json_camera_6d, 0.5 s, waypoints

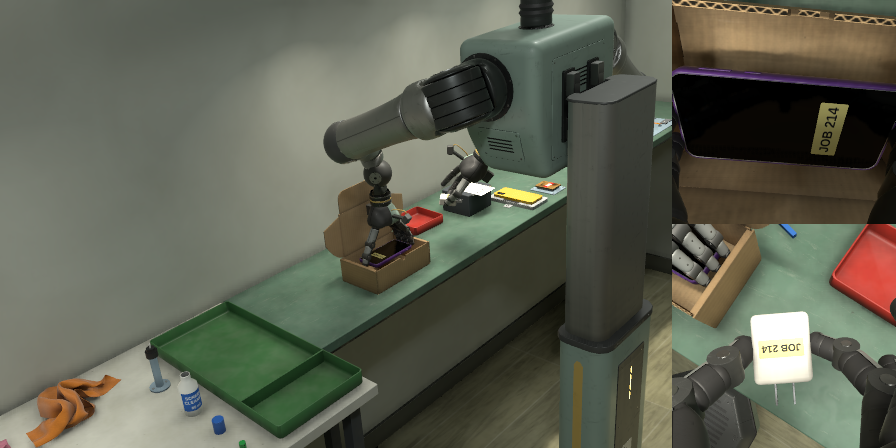R 326 -78 2055, -53 71 47, 20 -43 88, 33, tips 0 -28 144, 23 77 145, 0 23 146, -23 78 145. L 141 75 1997, 13 90 41, -71 37 -59, 126, tips 0 83 140, 23 -80 143, 0 -80 143, -23 -80 143. Base. Camera 1798, -11 -91 -40
{"right": {"position": [0.326, -0.078, 2.055], "rotation": [-0.825, -0.559, -0.085, 0.204, -0.434, 0.878], "gripper": 0.033, "thumb": [0.000, -0.028, 0.144], "index": [0.023, 0.077, 0.145], "middle": [0.000, 0.023, 0.146], "ring": [-0.023, 0.078, 0.145]}, "left": {"position": [0.141, 0.075, 1.997], "rotation": [0.688, 0.220, -0.691, -0.714, 0.375, -0.592], "gripper": 0.126, "thumb": [0.000, 0.083, 0.140], "index": [0.023, -0.080, 0.143], "middle": [0.000, -0.080, 0.143], "ring": [-0.023, -0.080, 0.143]}, "base": [0.000, 0.000, 0.000]}

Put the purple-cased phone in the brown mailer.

{"right": {"position": [0.327, -0.077, 2.055], "rotation": [-0.825, -0.559, -0.085, 0.204, -0.434, 0.878], "gripper": 0.018, "thumb": [0.000, -0.001, 0.134], "index": [0.023, 0.077, 0.145], "middle": [0.000, -0.016, 0.127], "ring": [-0.023, 0.078, 0.145]}, "left": {"position": [0.146, 0.116, 2.016], "rotation": [0.689, 0.223, -0.690, -0.714, 0.376, -0.591], "gripper": 0.126, "thumb": [0.000, 0.066, 0.148], "index": [0.023, -0.071, 0.147], "middle": [0.000, -0.071, 0.147], "ring": [-0.023, -0.071, 0.147]}, "base": [0.000, 0.000, 0.001]}
